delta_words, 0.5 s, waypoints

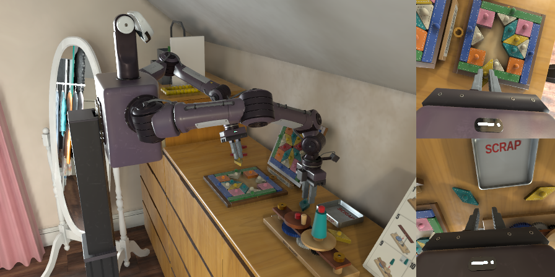R 343 658 1149, 0 100 1, 34 1 -94, 28. L 121 638 1482, 21 91 -36, -87 0 -50, 13. Base. Camera 1759, -1 35 94, 100 2 0

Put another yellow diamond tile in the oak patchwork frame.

R right 60 down 5 near 110 tipaway 0 L right 16 down 26 near 66 cw 11 close 13 B500500500
